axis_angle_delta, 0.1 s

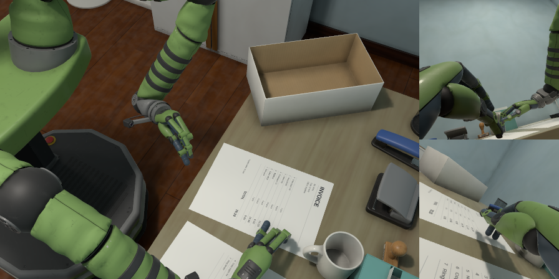R 816 -11 -10, 14 55 -82, 20 80 57, 0, tips 54 104 113, 23 92 144, 6 92 144. L 541 105 43, 82 -50 -28, -33 -2 -94, 11, tips 16 -22 147, 16 -61 144, 6 -34 81. Camera 865 -338 909, -28 49 -82, 88 48 -2

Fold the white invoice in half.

right position: 0.0 0.0 -1.0; rotation: 0.89 0.24 -0.38 0.1; thumb: 0.0 0.0 0.0; index: 0.0 0.0 0.0; middle: 0.0 -0.1 0.0
left position: -0.4 0.1 -2.9; rotation: 0.04 -1.00 -0.04 12.3; gripper: 1.0; thumb: -0.1 0.1 0.0; index: 0.0 0.0 0.0; middle: 0.0 0.1 0.1
